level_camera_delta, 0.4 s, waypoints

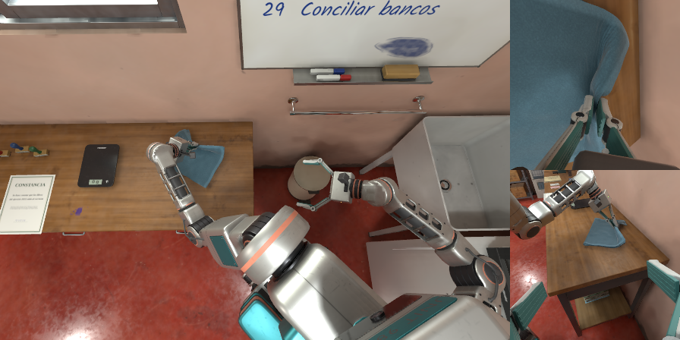R 172 869 230, -85 48 23, 18 -16 97, 144. L -290 1088 473, 26 83 49, 39 -56 74, 7. Camera 1942, 0 95 31, 100 0 0

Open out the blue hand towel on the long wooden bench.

R500500500500500500501 L459490423538500480498
